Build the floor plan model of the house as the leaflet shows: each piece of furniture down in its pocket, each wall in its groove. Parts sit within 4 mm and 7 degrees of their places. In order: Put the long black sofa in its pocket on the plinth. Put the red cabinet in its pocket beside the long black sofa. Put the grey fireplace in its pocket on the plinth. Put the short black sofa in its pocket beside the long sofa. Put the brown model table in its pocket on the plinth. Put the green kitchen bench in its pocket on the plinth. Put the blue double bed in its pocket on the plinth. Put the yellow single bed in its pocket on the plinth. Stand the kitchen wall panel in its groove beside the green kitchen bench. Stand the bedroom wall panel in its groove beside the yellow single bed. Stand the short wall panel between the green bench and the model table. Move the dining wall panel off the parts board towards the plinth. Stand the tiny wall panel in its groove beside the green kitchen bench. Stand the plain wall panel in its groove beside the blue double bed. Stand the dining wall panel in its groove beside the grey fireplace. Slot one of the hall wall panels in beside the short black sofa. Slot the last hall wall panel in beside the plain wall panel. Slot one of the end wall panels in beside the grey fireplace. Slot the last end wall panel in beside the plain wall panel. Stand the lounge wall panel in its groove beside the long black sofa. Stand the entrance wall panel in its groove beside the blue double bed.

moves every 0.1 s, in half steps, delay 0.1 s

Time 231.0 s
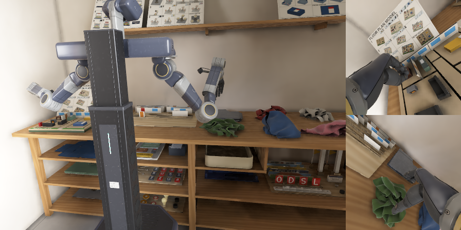C514 R564557585500600500517500598096t515488623i521606624m504606625r487607622l472604602e540563513 L280582645503597523487523404000t515458624i523450626m506449625r490459560l478460555e325552555

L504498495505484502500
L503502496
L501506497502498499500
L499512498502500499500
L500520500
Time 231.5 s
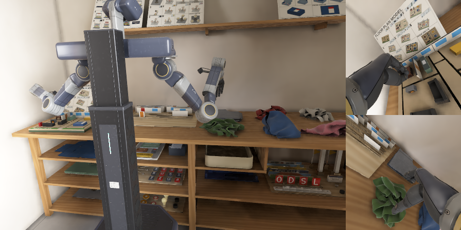C514 R564557585500600500517500598096t515488623i521606624m504606625r487607622l472604602e540563513 L281582645500596527497527404000t515458624i523450626m506449625r490459560l478460555e329557552

L501532502
L502542504
L503540505
L502534508
L502524504
